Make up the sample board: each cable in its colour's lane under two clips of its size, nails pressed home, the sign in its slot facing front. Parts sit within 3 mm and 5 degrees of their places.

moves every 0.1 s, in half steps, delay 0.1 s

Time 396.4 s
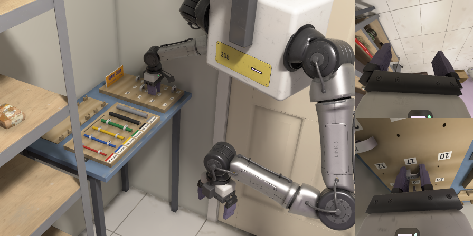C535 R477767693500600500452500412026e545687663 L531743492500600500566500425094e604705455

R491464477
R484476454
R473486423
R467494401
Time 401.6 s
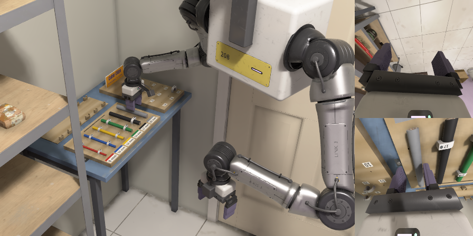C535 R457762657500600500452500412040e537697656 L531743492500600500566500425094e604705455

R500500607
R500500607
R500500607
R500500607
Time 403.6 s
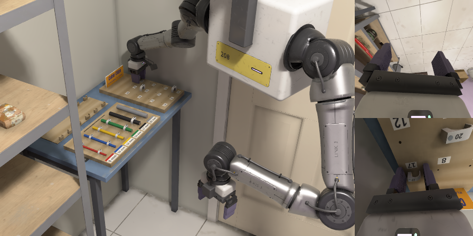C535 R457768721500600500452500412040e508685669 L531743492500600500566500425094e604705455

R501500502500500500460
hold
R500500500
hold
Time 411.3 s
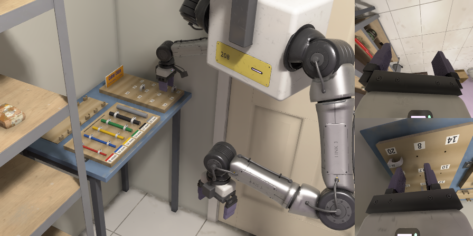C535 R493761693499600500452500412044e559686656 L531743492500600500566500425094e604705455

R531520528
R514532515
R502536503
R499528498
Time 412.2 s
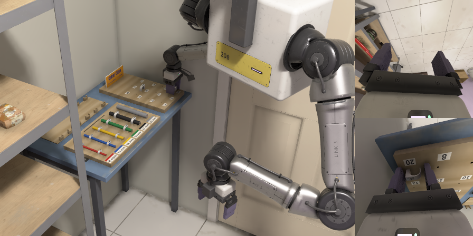C535 R499768698499600500452500412044e559689654 L531743492500600500566500425094e604706455

R500500500499500498460
R500498500500500500460
hold
R500500500
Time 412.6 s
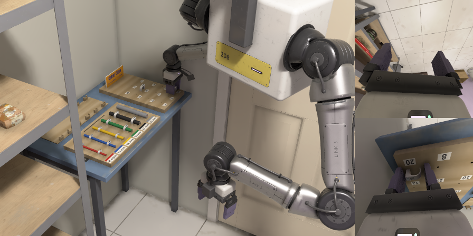C535 R499768698500600500452500412044e559689654 L531743492500600500566500425094e604706455

R498500501500500500463
hold
hold
R500498500
R500482500
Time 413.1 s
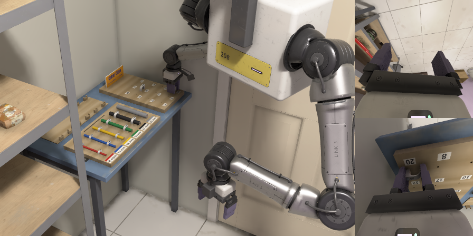C535 R499768698500600500452500412029e559689654 L531743492500600500566500425094e604706455

R498464497
R489466485
R478478467
R460488440
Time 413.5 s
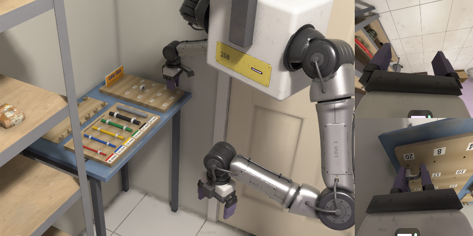C535 R498763697500600500452500412029e561687654 L532743492500600500566500425094e604706455

R445494419
R437498409
R435500406e476538475
R435500406
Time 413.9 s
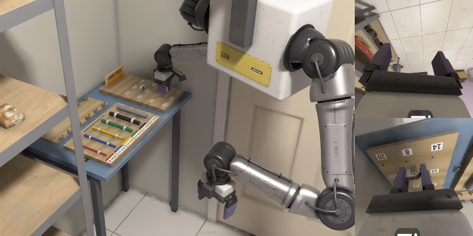C535 R487761682500600500452500412029e559691651 L531743492500600500566500425094e604706455

R435500406
R435500409
R437502409
R446506420
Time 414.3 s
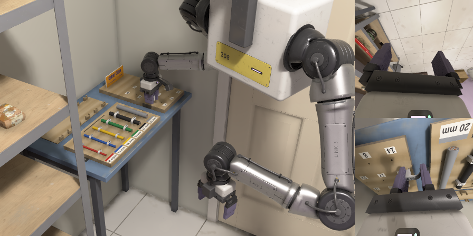C535 R474761662500600500452500412029e552699646 L531743492500600500566500425094e604706455

R456510438
R474516464
R489520485
R498516497
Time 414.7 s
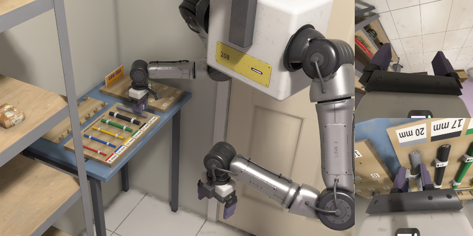C535 R464763648500600500452500412029e545705642 L531743492500600500566500425094e604706455

hold
hold
hold
hold
R501506502
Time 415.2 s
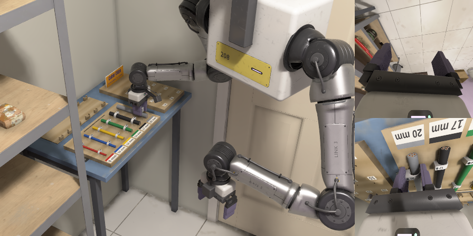C535 R464765648500600500452500412029e544706641 L531743492500600500566500425094e604706455

R500514500
R500520500
R500520500
R502520499
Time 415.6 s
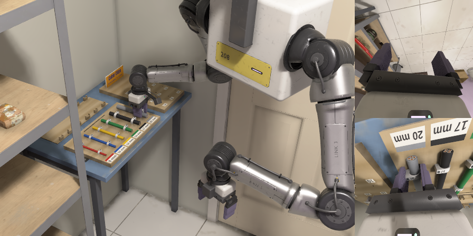C535 R464768648500600500452500412029e544706641 L531743492500600500566500425094e604706455

R506520499
R506524499
R506524499
R503514501
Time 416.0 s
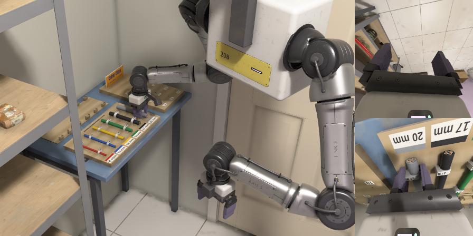C535 R464769648499600499452499412029e544706640 L531744492500600500566500425094e604705455

R499502503502500499500
R498500501
hold
hold
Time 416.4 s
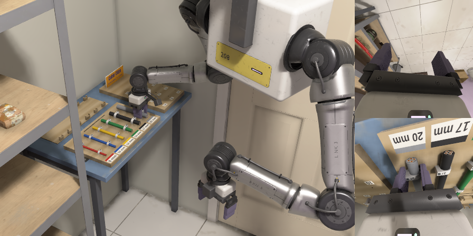C535 R464769648500600499452499412029e544706640 L532744492500600500566500425094e604706455

hold
R498500501502500499514
hold
hold
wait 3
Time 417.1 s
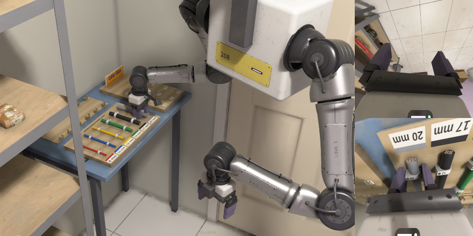C535 R464769648500600500452500412041e544706640 L531743492500600500566500425094e604706455

hold
hold
R500494500
R500484500
R500472504
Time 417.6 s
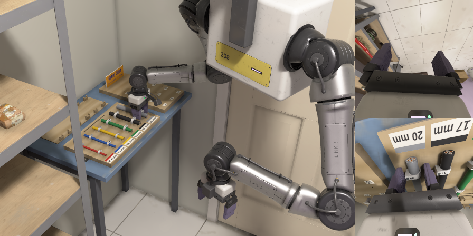C535 R464768648500600500452500412043e544706640 L531743492500600500566500425094e604706455

R502464511
R500468528
R500480551
R501490576
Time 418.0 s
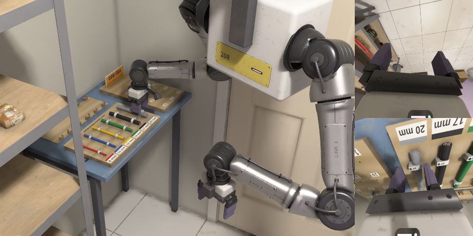C535 R464762650500600500452500412043e545704643 L531743492500600500566500425094e604706455

R500496595
R500498602
R499498605
R500500602
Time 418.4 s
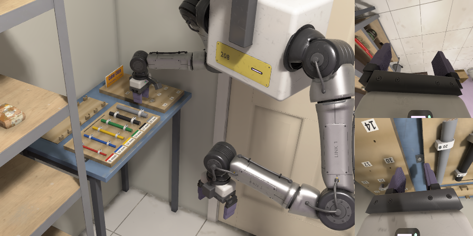C535 R464761669500600500452500412043e542700651 L531743492500600500566500425094e604706455

R500500602
R501502597
R500504583
R500514560
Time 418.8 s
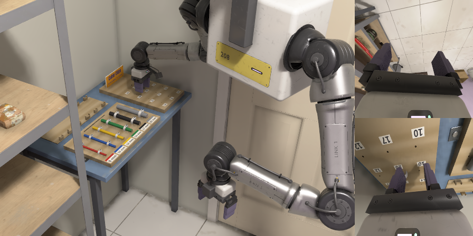C535 R464761691500600500452500412043e537695659 L531743492500600500566500425094e604706455

R500526535
R499534514
R499532503
R500522500
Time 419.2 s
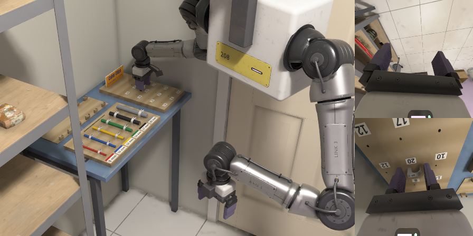C535 R464765700500600500452500412043e531694661 L531743492500600500566500425094e604706455

hold
R500502500
hold
hold
R502500499500500500460
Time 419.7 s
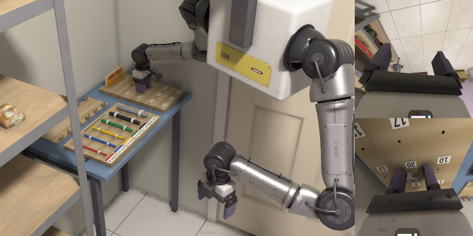C535 R464768700500600500452500412043e530695660 L531743492500600500566500425094e604706455

R500500500500500500460
R500500500500500500460
hold
R500500500500500500465
hold
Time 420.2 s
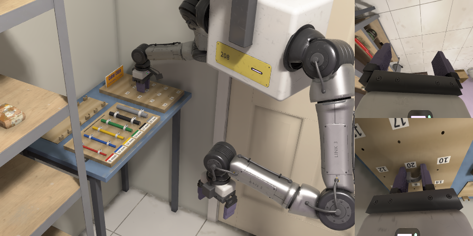C535 R464768700500600500452500412030e530695660 L531743492500600500566500425094e604706455

R500490500
R500470500
R498464492
R492470479
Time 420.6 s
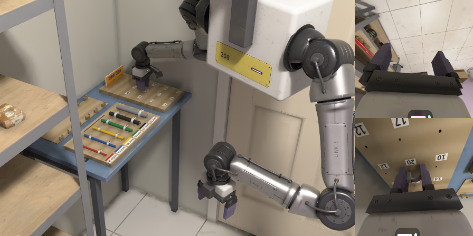C535 R464764699500600500452500412029e531694661 L531743492500600500566500425094e604706455

R482482453e505512485
R470490425
R461496407
R460500401
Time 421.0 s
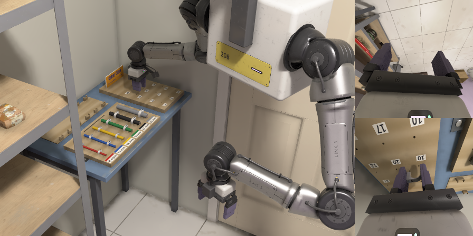C535 R459761688500600500452500412029e533696658 L531743492500600500566500425094e604705455

R460500401
R459502399
R462504408
R470508425
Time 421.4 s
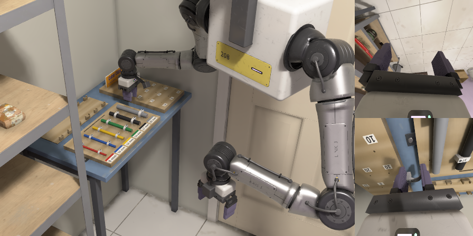C535 R451761666500600500452500412029e531701652 L531743492500600500566500425094e604705455

R480512449
R490520476
R496518493
R500510500
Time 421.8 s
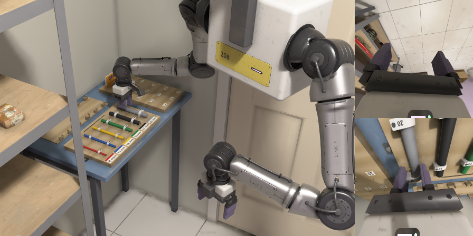C535 R447764657500600500452500412029e527705648 L531743492500600500566500425094e604705455

R500502500
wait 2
R500502500
R500506500
R499510498
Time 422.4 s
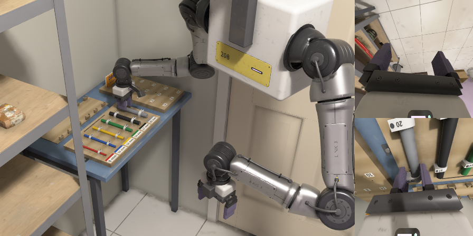C535 R447765657500600500452500412029e527705647 L531743492500600500566500425094e604705455

R499510498
R500506500
hold
R500502500
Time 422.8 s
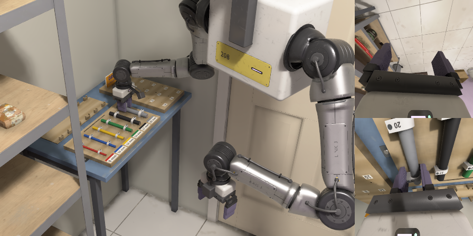C535 R447767657500600500452500412029e527706647 L531743492500600500566500425094e604705455

hold
hold
R500508500
R500516500
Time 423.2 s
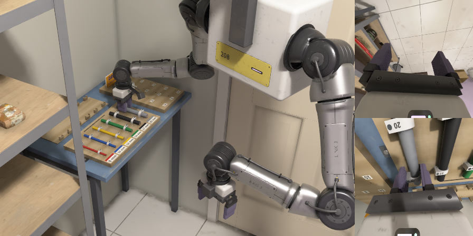C535 R447767657500600500452500412029e527706647 L531743492500600500566500425094e604705455

R504520500
R508520498
R510524497
hold
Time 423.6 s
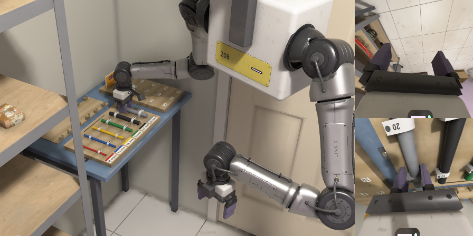C535 R447769657500600500452500412029e527706646 L531743492500600500566500425094e604705455

R506514499
R502502499
R500498500
hold
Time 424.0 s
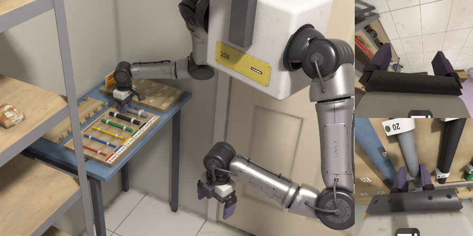C535 R447769657499600500452500412029e527706646 L531744492500600500566500425094e604706455

hold
hold
R500498500502500499514
hold
hold
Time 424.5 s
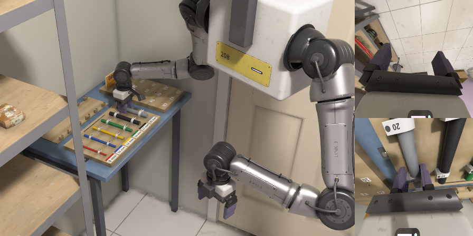C535 R447769657499600500452500412029e527706646 L531743492500600500566500425094e604705455

hold
hold
hold
R500498500500500500483
R500488500
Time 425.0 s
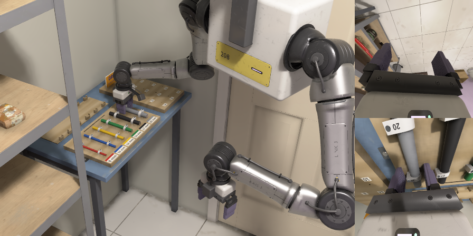C535 R447769657500600501452500412043e526706646 L531743492500600500566500425094e604705455

R498474501
R496454509500508500500
R491440519500518500500
R482444541500536500500
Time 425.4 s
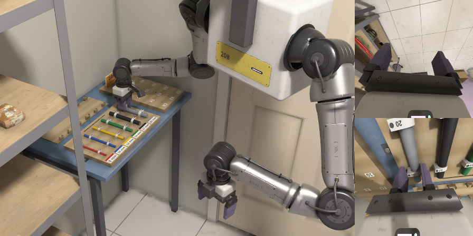C535 R447763658500600501450500413026e527705648 L531743492500600500566500425094e604705455

R474456562499554498500
R467474575497564499500
R465484579500568500500
R467494578501568502500
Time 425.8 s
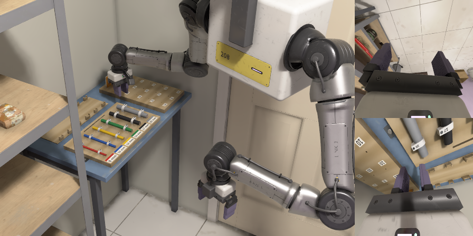C535 R441754670500600500423500436026e520705649 L531743492500600500566500425094e604705455

R467498578501568502500
R467500578502568499500
R465500579502568499500
R465500579503568501500
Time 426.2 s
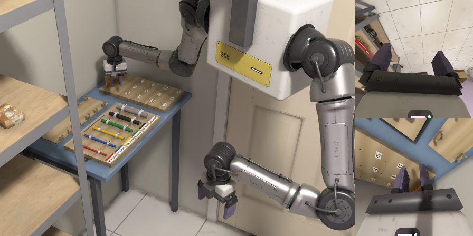C535 R434753686500600499402500481026e507704649 L532743492500600500566500425094e604705455

R467500578501568502500
R470500571500562500500
R472500563502554499500
R480500544503538501500
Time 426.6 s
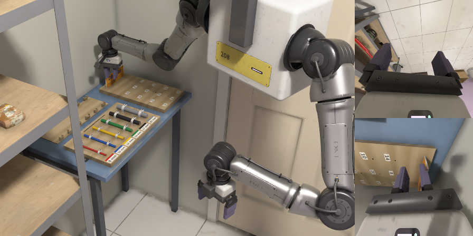C535 R427753702500600499404500529026e491697652 L531743492500600500566500425094e604705455

R488500528503524501500
R496502514502512499500
hold
hold
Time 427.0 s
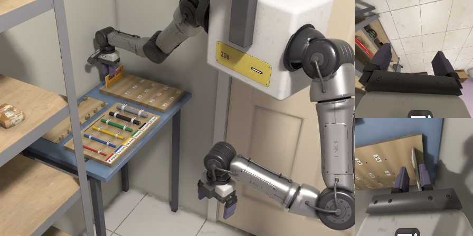C535 R425753709500600500412500548026e484692655 L532743492500600500566500425094e604705455

hold
R497518499
R496532500
R496534500
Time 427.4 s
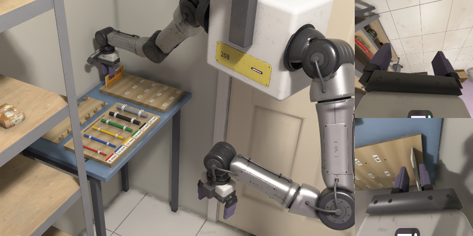C535 R424754709500600500412500548026e483691655 L532743492500600500566500425094e604705455

R498526501
R500514500
hold
hold
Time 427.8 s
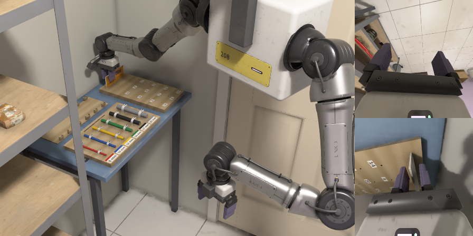C535 R424760709500600500412500548026e480690654 L531743492500600500566500425094e604705455

R500500500500500500474
hold
hold
hold
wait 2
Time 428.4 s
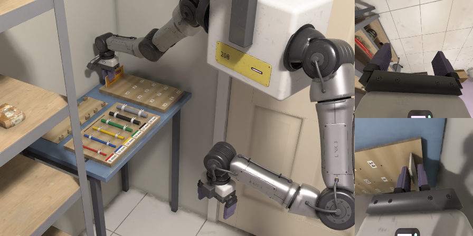C535 R424760709500600500412500548015e480690654 L531743492500600500566500425094e604705455

hold
hold
R500498500
R500482500
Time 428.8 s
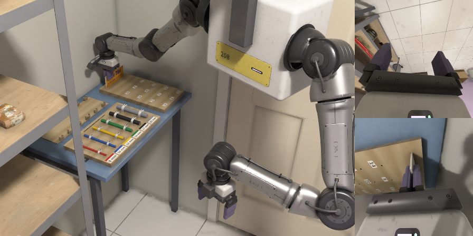C535 R424760709500600500412500548003e480690654 L531743492500600500566500425094e604705455

R499466498
R497466483
R494478462
R492492431
